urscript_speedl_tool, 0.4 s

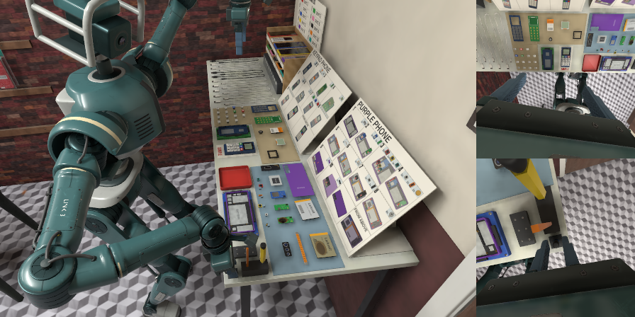R -29 749 426, 24 97 2, 10 0 -99, 26. L 3 375 1028, 0 100 0, -11 0 -99, 110. Base. Camera 776, -1 65 76, 100 2 0

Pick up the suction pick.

speedl(in_tool([-0.004, -0.001, 0.013, 0.00, 0.00, 0.00]), a=5) # right
rq_move(196) # right
speedl(in_tool([0.000, 0.000, 0.000, 0.00, 0.00, 0.00]), a=5) # left
rq_move(0) # left
set_base([0.000, 0.000, 0.000])
